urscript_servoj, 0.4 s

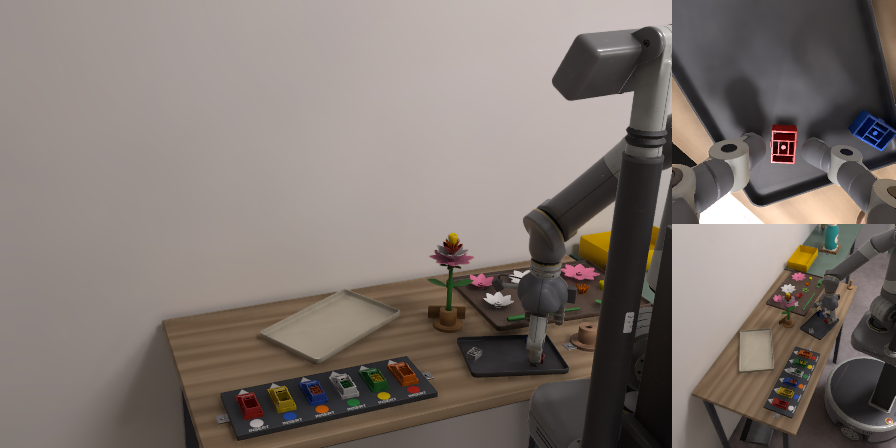R joints -63 -10 -48 144 -24 50 43, 342 63 30, 0 0 -100, 84 -54 0, 28, tips 0 -27 176, 30 122 160, 0 24 178, -30 125 157. Torso joints 578. Camera -927 744 845, 91 -18 -36, -20 -98 0
servoj([-1.1036, -0.1687, -0.8355, 2.5164, -0.4164, 0.8752, 0.7550])
rq_move(209)
set_thumb([0.000, -0.027, 0.176])
set_index([0.030, 0.122, 0.160])
set_middle([0.000, 0.024, 0.178])
set_ring([-0.030, 0.125, 0.157])
set_torso([0.578])

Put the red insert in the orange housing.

servoj([-1.1042, -0.1579, -0.8414, 2.5241, -0.4027, 0.8539, 0.7511])
rq_move(217)
set_thumb([0.000, -0.021, 0.176])
set_index([0.030, 0.125, 0.157])
set_middle([0.000, 0.020, 0.178])
